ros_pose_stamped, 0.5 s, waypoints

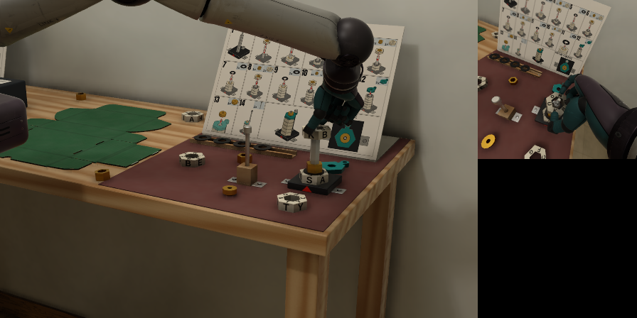R 417 -521 111, 3 38 -92, 100 -8 0, 28, tips 16 18 107, 16 76 108, 6 45 63, -10 43 56, -21 42 51. Base. Camera -751 -866 465, 87 37 -32, 39 -92 1
pose: {position: {x: 0.4170, y: -0.5210, z: 0.1108}, orientation: {x: -0.719, y: -0.667, z: -0.143, w: 0.132}}
gripper: {position: 0.0276}
thumb: {thumb_x: 0.0156, thumb_y: 0.0179, thumb_z: 0.1072}
index: {index_x: 0.0161, index_y: 0.0761, index_z: 0.1079}
middle: {middle_x: 0.0064, middle_y: 0.0449, middle_z: 0.0628}
ring: {ring_x: -0.0098, ring_y: 0.0433, ring_z: 0.0562}
little: {little_x: -0.0215, little_y: 0.0419, little_z: 0.0510}
base: {forward: 0.0000, left: 0.0000, turn_left: 0.000}

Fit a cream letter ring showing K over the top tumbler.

pose: {position: {x: 0.4190, y: -0.5214, z: 0.0653}, orientation: {x: -0.727, y: -0.654, z: -0.091, w: 0.186}}
gripper: {position: 0.0127}
thumb: {thumb_x: 0.0165, thumb_y: 0.0259, thumb_z: 0.1052}
index: {index_x: 0.0173, index_y: 0.0667, index_z: 0.1049}
middle: {middle_x: 0.0064, middle_y: 0.0455, middle_z: 0.0631}
ring: {ring_x: -0.0099, ring_y: 0.0431, ring_z: 0.0563}
little: {little_x: -0.0211, little_y: 0.0419, little_z: 0.0509}
base: {forward: 0.0001, left: 0.0002, turn_left: 0.000}
